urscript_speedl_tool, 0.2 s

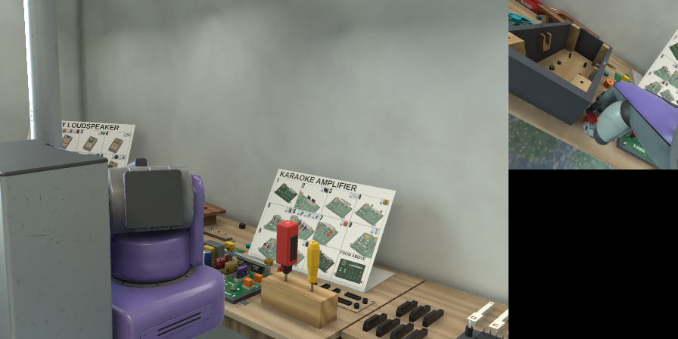R -319 604 1641, -12 99 12, 70 1 71, 14, tips 15 33 122, 23 61 123, 6 63 123, -9 30 71, -16 30 61. Base. Camera 646, 1 21 98, 100 -3 0

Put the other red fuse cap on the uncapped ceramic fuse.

speedl(in_tool([-0.068, -0.124, -0.097, 0.19, -0.05, -1.17]), a=5)
rq_move(254)
set_thumb([0.000, 0.000, 0.000])
set_index([0.000, 0.000, 0.000])
set_middle([0.000, 0.000, 0.000])
set_ring([0.001, -0.003, -0.011])
set_little([-0.004, -0.001, -0.005])
set_base([0.000, 0.000, 0.00])
